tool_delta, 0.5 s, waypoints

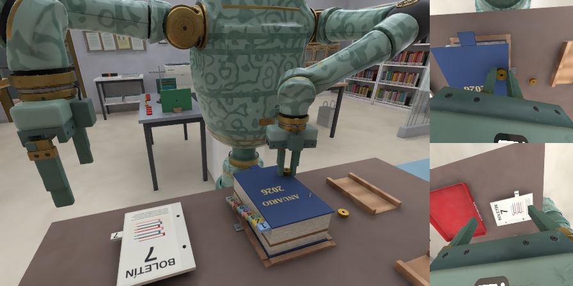R -221 173 289, 0 100 1, -28 -1 96, 110. L 181 296 490, 0 100 0, 100 0 1, 22. Base. Camera 403, -1 40 92, 100 3 0

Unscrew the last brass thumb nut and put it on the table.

L501500500500499385490 B500500500
